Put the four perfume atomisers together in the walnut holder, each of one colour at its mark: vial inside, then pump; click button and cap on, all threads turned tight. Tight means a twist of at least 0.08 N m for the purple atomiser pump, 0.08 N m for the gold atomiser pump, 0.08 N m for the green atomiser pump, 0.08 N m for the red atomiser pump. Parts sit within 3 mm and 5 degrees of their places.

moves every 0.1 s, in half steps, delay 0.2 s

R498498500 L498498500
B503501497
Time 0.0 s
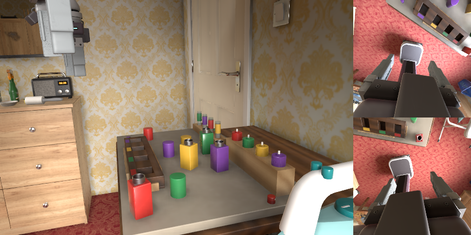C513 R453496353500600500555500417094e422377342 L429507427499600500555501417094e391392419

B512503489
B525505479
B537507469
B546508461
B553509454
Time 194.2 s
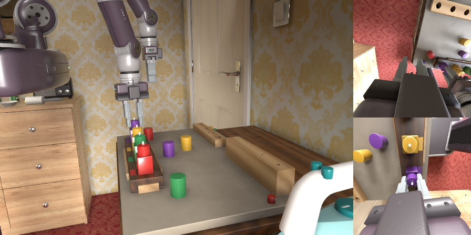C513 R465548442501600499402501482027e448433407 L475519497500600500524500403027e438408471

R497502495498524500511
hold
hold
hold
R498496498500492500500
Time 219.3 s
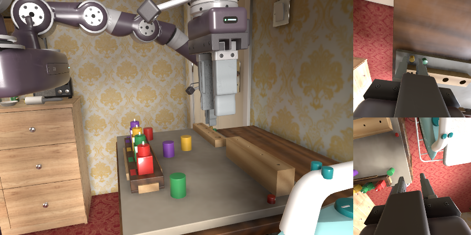C513 R513519341502600500525499403042e468408347 L531564492500600500524500403027e474472471

hold
hold
L496498499500500500473
hold
hold
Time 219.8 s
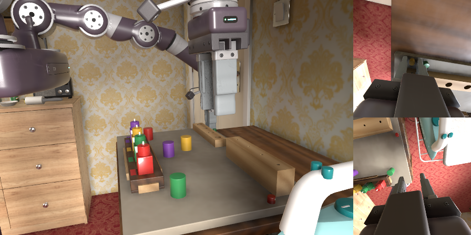C513 R513519341502600500525499403042e468408347 L531567492500600500524500403022e473477471

hold
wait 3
L500466500
L500436498
L486426484
L466434466
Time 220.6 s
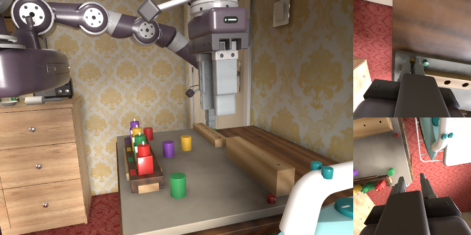C513 R513519342502600499525499403042e468408347 L532561492500600500524500403014e474470471

L448448446
L434464430
L428474421
L426476422
L426476422
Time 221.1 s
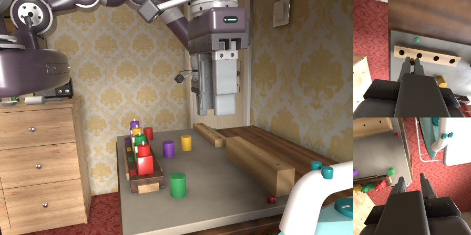C513 R513519341502600499525499403042e468408347 L520549479501600501524500403014e472446466

L426476422
L429476423
L429478423
L428478421
L428476421
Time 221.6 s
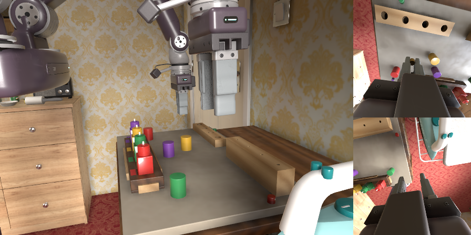C513 R513519341502600500525499403042e468408347 L499543457501600501524501403014e464425452

L428476421
L427478424498498500500
L429478423
L429478425
L437480432
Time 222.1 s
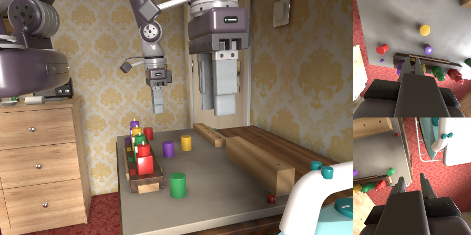C513 R513519341502600500525499403042e468408347 L480537436501600501525501403014e454415438

L447486444
L466504464
L484518483
L493516495
L498506500
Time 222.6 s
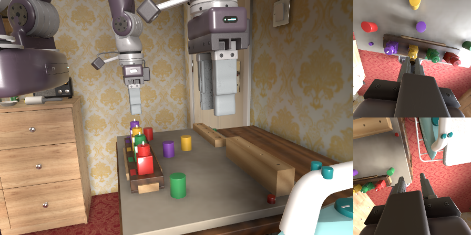C513 R513519341502600500525499403042e468408347 L469535424501600501525501403014e448411430

hold
hold
hold
hold
hold
